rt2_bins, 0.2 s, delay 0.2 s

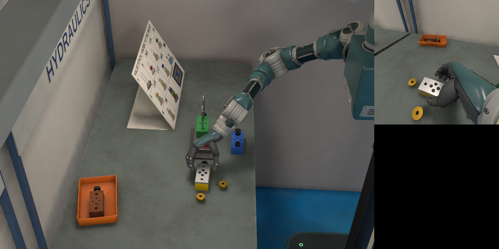R 573 105 63, 0 57 -82, 100 0 0, 62, tips 15 8 124, 21 85 126, 4 85 126, -12 86 122, -27 87 109. Base. Camera 525 1408 1334, 6 -77 -64, -100 -7 -1

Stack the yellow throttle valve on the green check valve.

0 128 128 120 128 128 128 91 128 128 128 128 128 128 128 128 128 128 128 128 128 128 128 128 128 128
